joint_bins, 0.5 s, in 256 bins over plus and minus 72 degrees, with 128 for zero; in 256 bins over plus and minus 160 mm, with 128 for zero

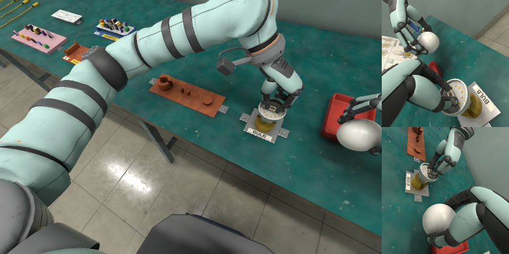R joints 109 95 -81 142 -114 59 -156, 432 -172 118, 0 0 -100, 77 63 0, 50, tips 13 10 105, 17 73 107, 3 71 105. L joints 86 38 -50 98 124 -88 1, 477 -33 82, -7 -2 -100, 16 99 -3, 4, tips 12 -27 105, 13 -50 106, 6 -38 53. Torso joints 126. Base. Camera 215 28 411, 43 26 -87, 34 -93 -11

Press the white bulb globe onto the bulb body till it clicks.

128 128 128 128 128 128 128 110 128 128 128 128 128 128 128 128 128 128 128 128 128 128 128 128 45 129 134 128 127 122 128 128 129 133 128 128 128 128
